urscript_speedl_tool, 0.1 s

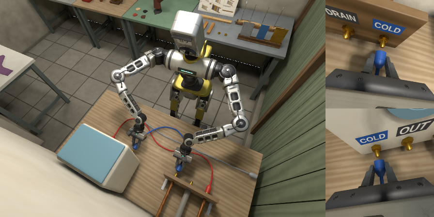R -271 1107 385, -27 80 -53, -89 0 46, 29. L 12 1114 238, -28 78 -56, -89 0 45, 29. Base. Camera 1172, -7 86 51, 100 8 0

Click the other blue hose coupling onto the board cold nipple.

speedl(in_tool([0.022, -0.006, 0.019, 0.00, 0.00, 0.00]), a=5) # right
rq_move(255) # right
speedl(in_tool([0.025, 0.011, 0.028, 0.00, 0.00, 0.00]), a=5) # left
rq_move(255) # left
set_base([0.000, 0.000, 0.00])
